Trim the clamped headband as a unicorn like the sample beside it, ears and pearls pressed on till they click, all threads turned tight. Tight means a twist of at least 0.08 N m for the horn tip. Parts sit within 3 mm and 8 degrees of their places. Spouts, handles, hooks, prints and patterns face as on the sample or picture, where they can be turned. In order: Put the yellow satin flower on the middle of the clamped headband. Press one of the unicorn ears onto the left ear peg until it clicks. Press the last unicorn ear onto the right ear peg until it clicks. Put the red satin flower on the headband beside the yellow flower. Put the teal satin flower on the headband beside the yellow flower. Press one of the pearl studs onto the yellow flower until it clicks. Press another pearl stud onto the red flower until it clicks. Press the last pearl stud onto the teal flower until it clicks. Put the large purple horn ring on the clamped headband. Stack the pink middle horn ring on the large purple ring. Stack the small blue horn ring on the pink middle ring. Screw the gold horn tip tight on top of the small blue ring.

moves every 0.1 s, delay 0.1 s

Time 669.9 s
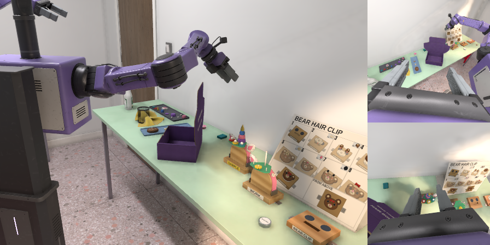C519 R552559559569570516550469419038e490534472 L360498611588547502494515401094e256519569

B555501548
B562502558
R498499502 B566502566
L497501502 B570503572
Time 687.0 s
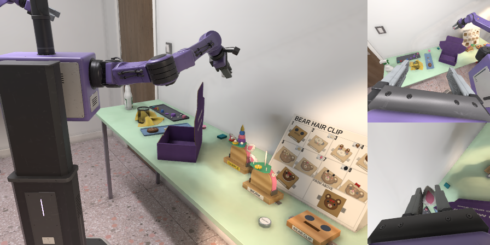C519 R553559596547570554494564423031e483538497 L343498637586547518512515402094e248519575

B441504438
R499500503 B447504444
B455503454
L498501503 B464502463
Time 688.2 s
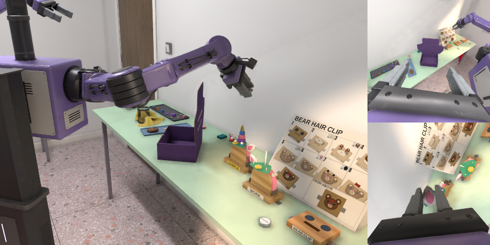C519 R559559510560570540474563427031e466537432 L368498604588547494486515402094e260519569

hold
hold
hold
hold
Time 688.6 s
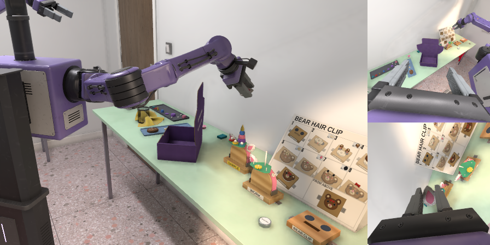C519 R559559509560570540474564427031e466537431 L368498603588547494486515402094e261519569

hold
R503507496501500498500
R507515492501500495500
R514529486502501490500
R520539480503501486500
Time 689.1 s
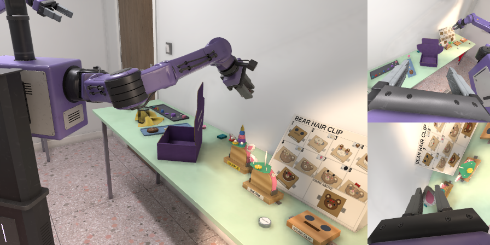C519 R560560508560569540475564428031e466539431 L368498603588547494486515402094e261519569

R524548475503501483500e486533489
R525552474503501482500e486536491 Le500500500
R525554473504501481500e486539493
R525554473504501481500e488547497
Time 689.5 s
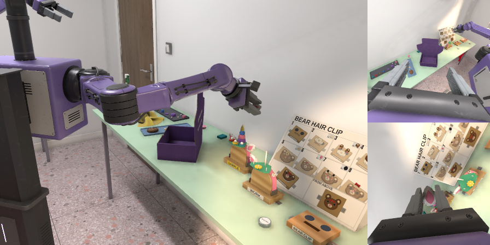C519 R567575501572556541486570430031e461549427 L368498603588547494486515402094e261519569

R525554472504501481500e491552502
R525554472504501481500e492554506
R526555472503501481500e495550510
R525555472503501481500e499548515
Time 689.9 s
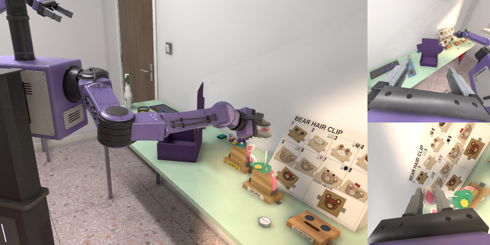C519 R576592492582537543501575434031e458564427 L368498603588547494486515402094e261519569

R525555472503502481500e503547520
R523554473504502482500e508545524
R521549478503502484500e511540527
R517542485502501486500e513533527
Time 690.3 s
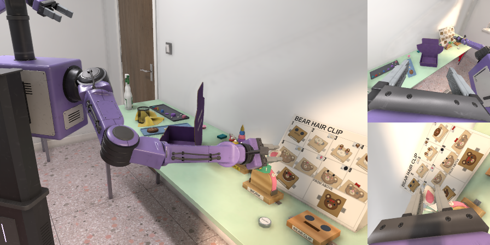C519 R583608484588519543515575436031e459579433 L368498603588547494486515402094e261519569

R512531496e512524523
R507521504501500495500
R503510507
hold
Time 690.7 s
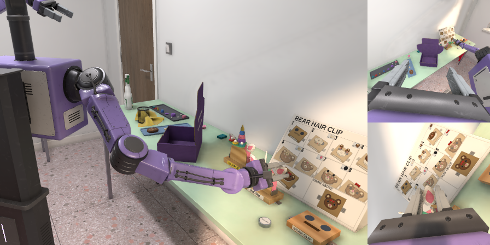C519 R589622480590505543525574438031e463588440 L368498603588547494486515402094e261519569

hold
hold
R499503502500500501500
R498504503499500502500
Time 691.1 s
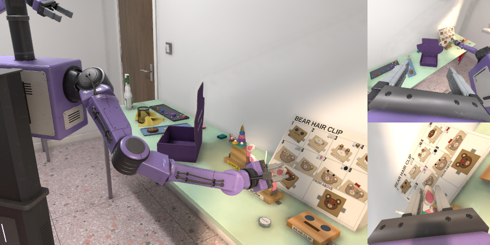C519 R589623482590504543526574438031e463589442 L368498603588547494486515402094e261519569

R498504504
hold
hold
R500500500
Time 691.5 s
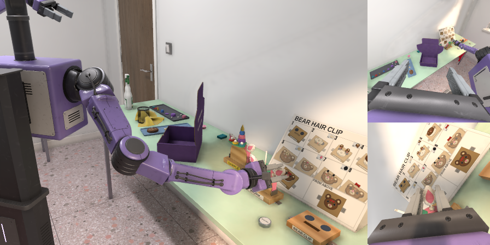C519 R589624483590506543525574438031e463590442 L368498603588547494486515402094e261519569

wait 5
R500500501
R499501502
R499502503
R498502503
R499502502
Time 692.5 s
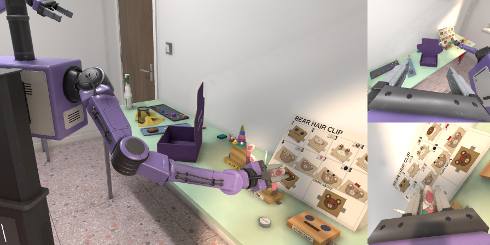C519 R589624483590506543525574438031e463590442 L368498603588547494486515402094e261519569

hold
hold
hold
R499501502
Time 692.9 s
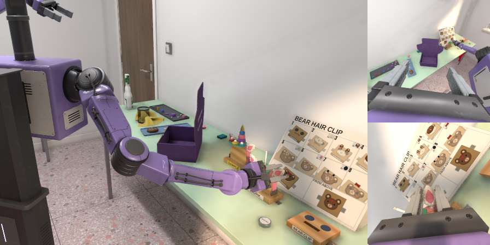C519 R588625484590506543525574438031e463590442 L368498603588547494486515402094e261519569

R498503504
R496506506
R495507507
R496508507
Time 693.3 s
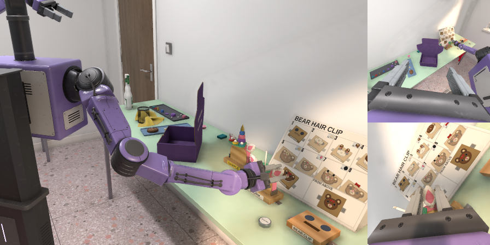C519 R588626484590506543525574438031e462591442 L368498603588547494486515402094e261519569

R496508508
R496509508
R497508508
R498506507
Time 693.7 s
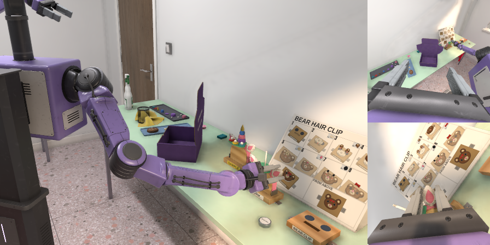C519 R587626484591504541524574438031e461594444 L368498602588547494485515402094e261519569

R499505505 L501501503
R500503503
R501501502
hold
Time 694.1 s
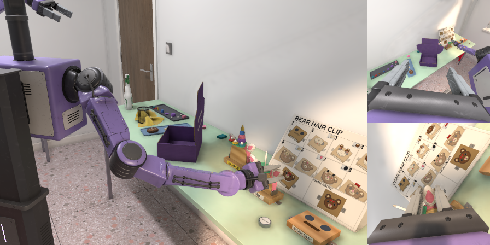C519 R587626484591505541524574438031e461593443 L367498603588547494486515402094e261519569

R501501502 L502500502
L502500501
hold
R501501502
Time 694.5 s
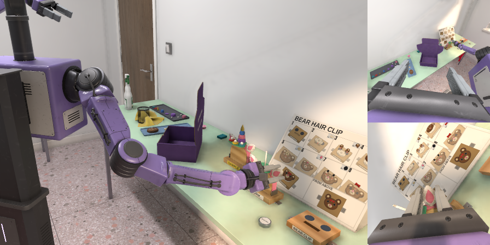C519 R587626484590506542524574437031e462592443 L367498603588547494486515402094e261519569

hold
R501501500500500500500 B500500500
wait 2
L501500500
R501501501500500500510
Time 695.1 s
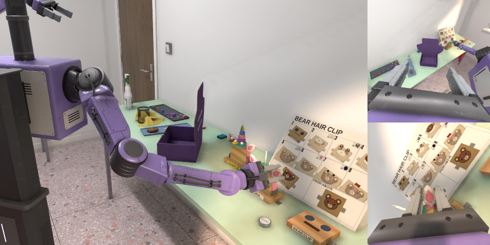C519 R587626484590506542524574437031e462592443 L368498603588547494486515402094e261519569

R501501501500500500507
hold
hold
hold
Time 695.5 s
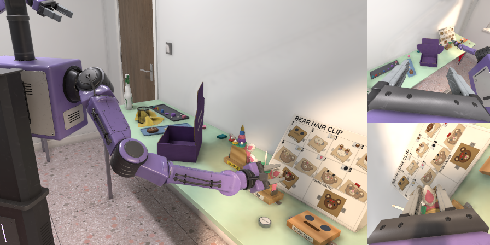C519 R588626485590506542524574437038e462592443 L368498603588547494486515402094e261519569

hold
hold
hold
R492499497
R483497494500499500500e490489484
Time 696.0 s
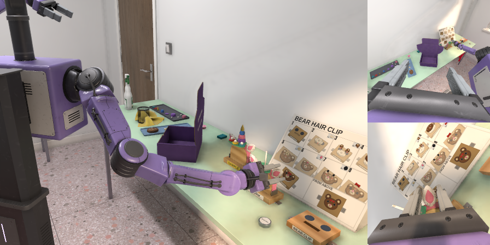C519 R587626485590506542524574437038e462592443 L368498603588547494486515402094e261519569

R474487494498498501500e487472472
R471475497496497503500e490454464
R475461506493495505500e492446466
R480451516490493507500e496445472
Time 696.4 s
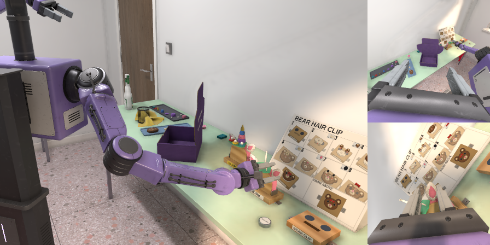C519 R581623483590508543525573436038e458585436 L368498603588547494486515402094e261519569

R486446522489492507500e499450480
R488447523489492507500e502449485
R489448523490492507497e510428490
R487445525489492507497e516406498 Le500501500
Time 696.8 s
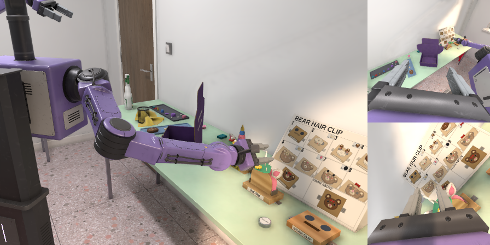C519 R576609487586518548524568431038e457569427 L368498603588547494486515402094e261519569

R485444530488491508500e516395509
R483444534487491509500
R482446538487491509500
R480449541487491509500
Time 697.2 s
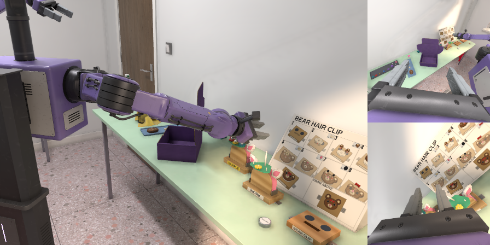C519 R571588496578533553525560424035e461537429 L368498603588547494486515402094e261519569

R478452544487491509500
R476456548487490509500e497456524
R475459550487491509500e498471519
R474463552487491509500e503483515
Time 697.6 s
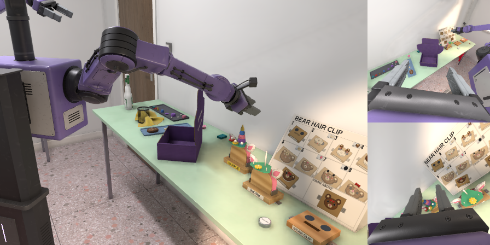C519 R564572510569549554528551419035e461513439 L368498603588547494486515402094e261519569

R474465552487492509497e508491513
R473466553488491508500e516500512
R473468553488491508500e523507512
R474470551489492508500e529512514
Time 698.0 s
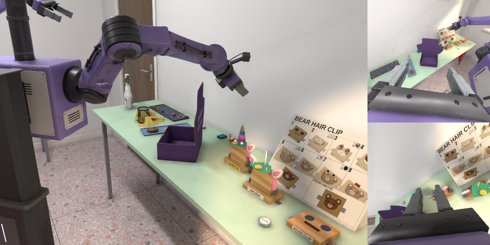C519 R555560528558563552531542415032e463509444 L368498603588547494486515402094e261519569

R477473544490493507500e530514515
R482479534492495506500e527514514
R488486522495496504500e519511510
Re511507506
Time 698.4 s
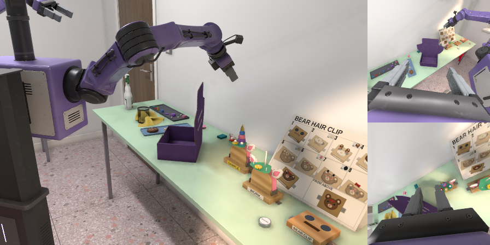C519 R548551543548573548536534413032e472513448 L368498603588547494486515402094e261519569

hold
hold
hold
hold
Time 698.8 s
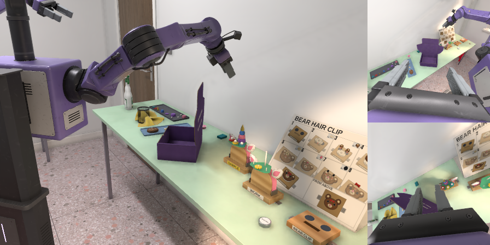C519 R546549546546575547536532413032e475514450 L368498603588547494486515402094e261520569

hold
B504500504
L500500500 B512500512
B523500522
R500501506 B533501530
